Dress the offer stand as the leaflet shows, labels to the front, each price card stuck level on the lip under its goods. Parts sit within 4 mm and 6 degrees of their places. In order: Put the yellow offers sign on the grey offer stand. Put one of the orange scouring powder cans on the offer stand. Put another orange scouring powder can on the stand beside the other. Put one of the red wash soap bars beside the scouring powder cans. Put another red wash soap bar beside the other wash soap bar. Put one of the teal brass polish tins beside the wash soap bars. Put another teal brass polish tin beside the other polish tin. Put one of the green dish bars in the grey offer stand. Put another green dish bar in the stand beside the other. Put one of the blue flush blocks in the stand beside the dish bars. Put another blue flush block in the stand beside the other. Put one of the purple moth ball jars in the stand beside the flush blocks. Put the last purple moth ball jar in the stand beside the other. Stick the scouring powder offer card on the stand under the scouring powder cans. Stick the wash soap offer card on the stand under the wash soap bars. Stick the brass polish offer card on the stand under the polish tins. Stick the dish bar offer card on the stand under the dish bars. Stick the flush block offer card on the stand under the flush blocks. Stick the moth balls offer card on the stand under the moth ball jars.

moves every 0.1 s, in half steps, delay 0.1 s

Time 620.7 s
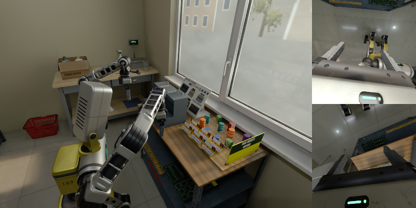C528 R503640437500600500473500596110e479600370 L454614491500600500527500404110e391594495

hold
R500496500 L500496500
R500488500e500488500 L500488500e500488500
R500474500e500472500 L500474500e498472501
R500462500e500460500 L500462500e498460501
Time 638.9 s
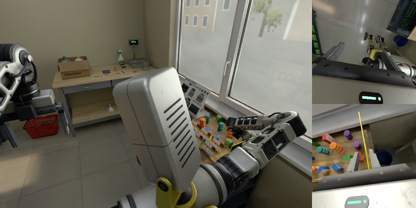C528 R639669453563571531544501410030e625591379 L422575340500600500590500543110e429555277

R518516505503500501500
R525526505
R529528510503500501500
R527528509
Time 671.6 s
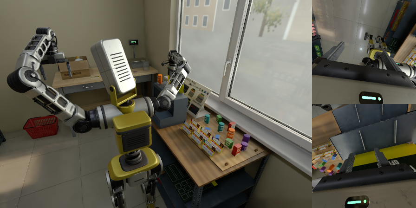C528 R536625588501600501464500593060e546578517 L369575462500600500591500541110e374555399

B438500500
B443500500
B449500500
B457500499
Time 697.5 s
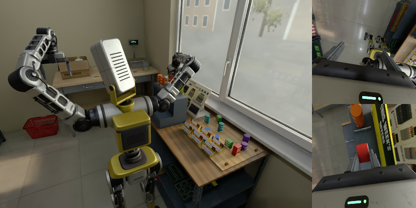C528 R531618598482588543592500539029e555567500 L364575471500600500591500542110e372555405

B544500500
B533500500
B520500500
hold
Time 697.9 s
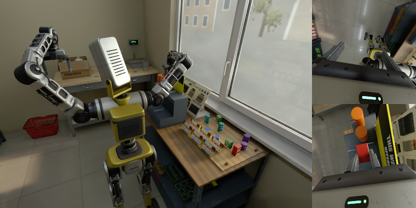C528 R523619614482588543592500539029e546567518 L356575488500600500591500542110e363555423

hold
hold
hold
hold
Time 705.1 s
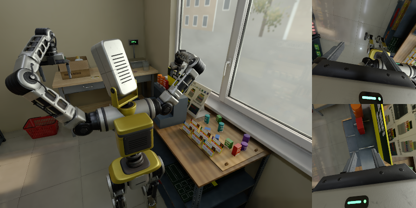C528 R538611580482589543592500539044e558566489 L370575457500600500591500542110e376555397

B432500500
B430500501
B430500501
B431500501
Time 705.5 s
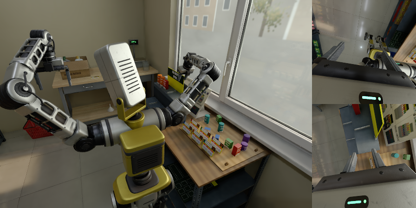C528 R550611553482588543592500539044e571566462 L383575430500600500591500542110e388555370

B433500500
B436500500
B440500501
B445500501
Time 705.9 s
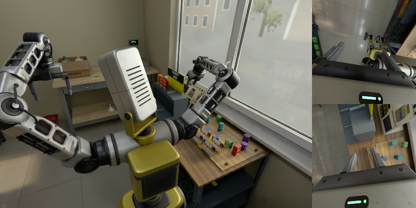C528 R562611527482588543592500539044e583566435 L395575403500600500591500542110e401555343

B450500500
B457500500
B464500500
B473500500
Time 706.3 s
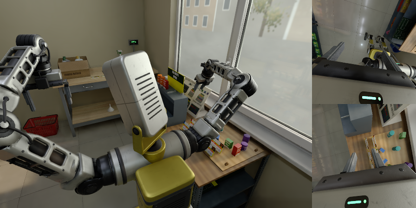C528 R571611508482588543592500539044e592566415 L404575384500600501591500542110e410555323

B481500500
B490500501
hold
hold
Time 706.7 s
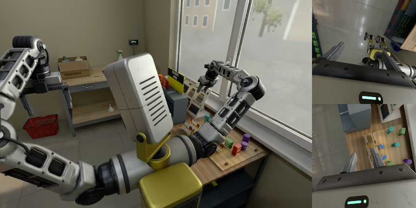C528 R574611502481588543592500539044e596566407 L407575377500600501591500542110e414555315

hold
hold
hold
R510512493499492498500
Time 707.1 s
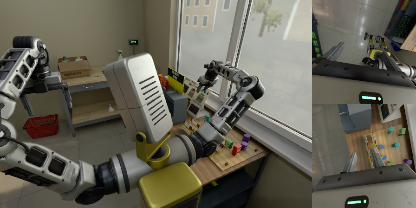C528 R574611502482588543592500539044e596566408 L407575378500600500591500542110e414555315

R524530486496482496500
R545554473492466493500
R560572464491454491500
R569586455490446489500
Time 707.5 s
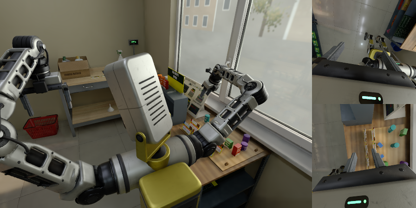C528 R581620498478591536583498556044e601571407 L407575378500600500591500542110e414555315

R576592451488442486500
R578594450488440486500
R581594451488440486500
R581594451490438485500
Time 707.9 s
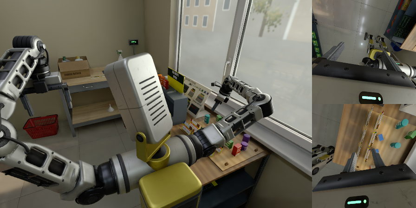C528 R597640487475595518551497586044e611585406 L407575378500600500591500542110e414555315

R583594452494438483500
R584594454497438481500
R583592455499438480500
R583592457499438480500
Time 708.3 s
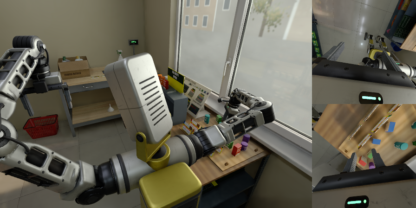C528 R615660477482598504507497600044e615593405 L407575378500600500591500542110e414555315

R582592459502440481500
R579588461503442483500
R572580465501446484500
R552560474500460487500
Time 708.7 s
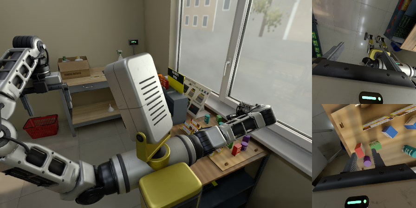C528 R633680468494600500463498593044e617597404 L407575378500600500591500542110e414555315

R534536483502476490500
R516516492502488495500
hold
hold
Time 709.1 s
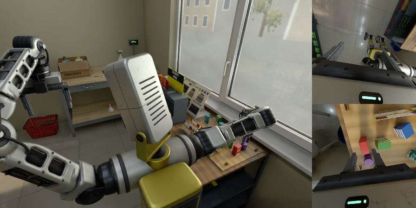C528 R639687465500600500448500585044e617599405 L407575378500600500591500542110e414555315

hold
hold
hold
R498498501
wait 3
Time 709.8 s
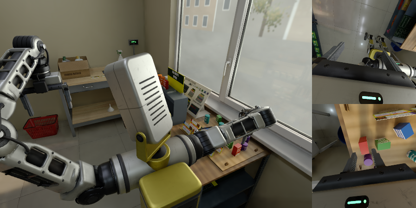C528 R639687466500600500448500585044e617599405 L407575378500600500591500542110e414555315

R501516502
R503534501
R503548501
R503552501
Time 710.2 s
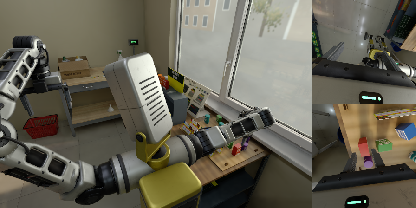C528 R639692466500600500448500585044e617601406 L407575378500600500591500542110e414555315

R500548500
R500536500
R500518500
R500506500
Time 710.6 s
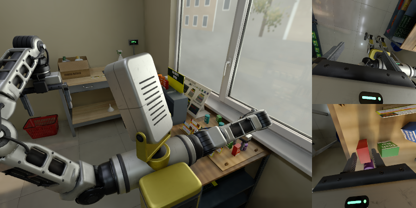C528 R639701466500600500448500585044e617606409 L407575378500600500591500542110e414555315

hold
hold
R500500500500500500474
hold
hold
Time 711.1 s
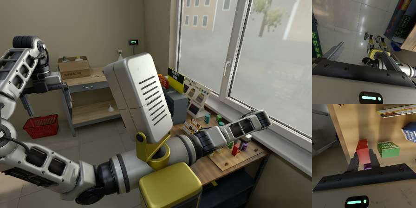C528 R639701466500600500448500585029e617606409 L407575378500600500591500542110e414555315

hold
R500490500
R500472500500502500500
R495446503500508500500
R485420505501520502500
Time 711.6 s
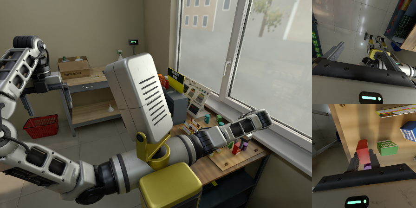C528 R639697466500600500449500586029e617605409 L407575378500600500591500542110e414555315

R475400508500534500500
R465384511498546501500
R459378511498554501500
R457376512500556500500
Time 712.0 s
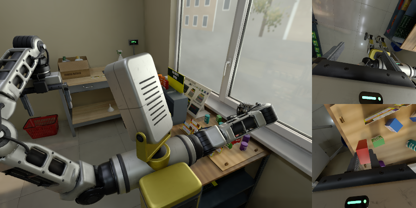C528 R633674468500600500475500597029e616595403 L407575378500600500591500542110e414555315

R458376514501556502500
R458374514501556502500
R457374512500556500500
R457376512500556500500e464442504
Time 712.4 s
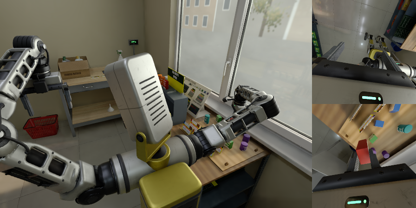C528 R624647471500600500517500598029e612583400 L407575378500600500591500542110e414555315

R455378513501558502500e458442510
R448382517501558502500e450442516
R433396522500560500500e444446523
R410416529500564500500e453460527
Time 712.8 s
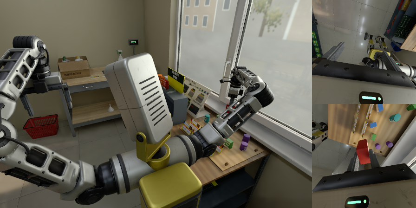C528 R613621474500600500557500582029e603571402 L407575378500600500591500543110e414555315

R393446533500564500500e468480529
R392474533500558500500e476494532
R407492528501546502500e481498529
R434498519501530502500e489500523
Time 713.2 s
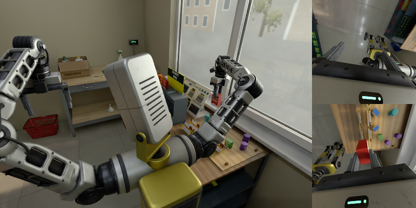C528 R590611481500600500587500549029e594565408 L407575378500600500591500543110e414555315

R463500511501518502500e496504515
R487500504
hold
hold
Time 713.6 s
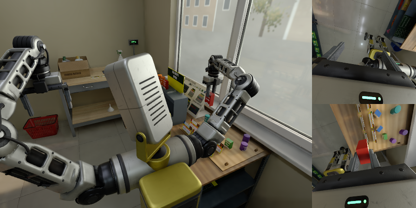C528 R583611483500600500592500539029e593565412 L407575378500600500591500542110e414555315

hold
B502500500
B508500500
B516500500
B524500500
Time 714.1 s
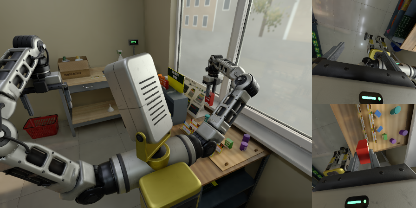C528 R583611483499600500592500539029e592565413 L407575379500600501591500542110e413555316

B532500500
B539500500
B546500499
B552500499
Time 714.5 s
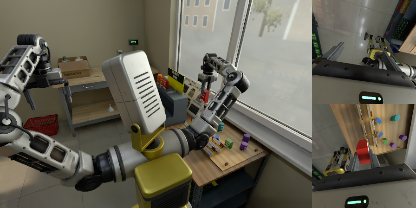C528 R577611496499600500592500539029e587565425 L401575391500600500591500542110e408555328

B557500500
B561500500
B565500500
B568500499
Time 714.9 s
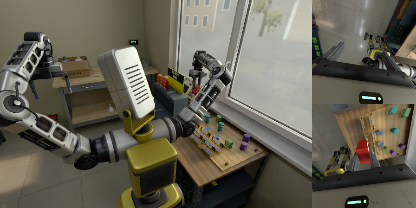C528 R567611518499600500592500539029e576565447 L391575413500600500591500542110e397555350

B570500499
B570500499
B570500500
B569500500
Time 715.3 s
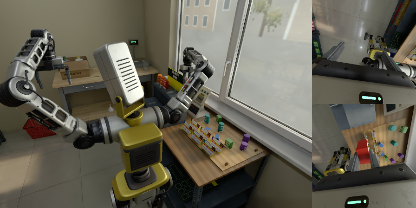C528 R554611545499600500592500539029e564565474 L378575441500600500591500542110e384555378

B567500500
B564500499
B561500499
B556500500
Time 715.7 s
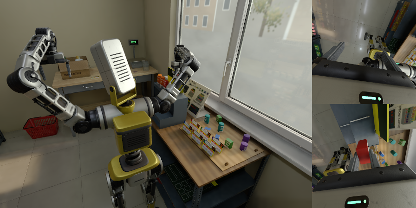C528 R542611572500600500592500538029e551565501 L365575468500600500591500542110e372555405

B550500500
B544500500
B537500500
B529500500
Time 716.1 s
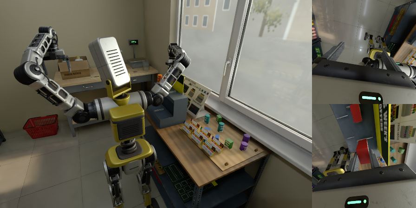C528 R533611592500600500592500538029e542565521 L356575489500600500591500542110e362555425

B522500500
B514500500
B506500500
hold
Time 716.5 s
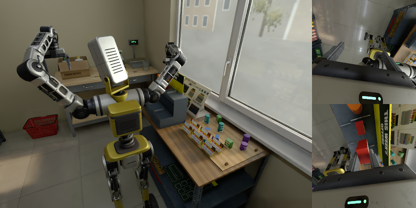C528 R528611602500600500592500538029e537565530 L351575498500600500591500542110e358555435

hold
R501518497
R502540495
R504568489
